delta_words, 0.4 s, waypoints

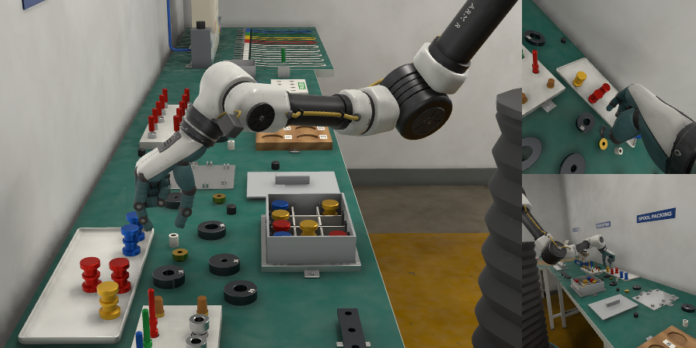R -150 455 1022, -2 100 -2, -97 -2 -25, 19, tips 15 23 124, 15 71 126, 7 43 74, -10 41 66, -21 39 59. Base. Camera 551, 0 35 94, 100 0 0

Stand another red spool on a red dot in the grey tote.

R left 97 up 2 near 39 tipaway 10 ccw 27 tipleft 6 open 1t499500500i500499500m500500500r500500500l500500500 B500500500
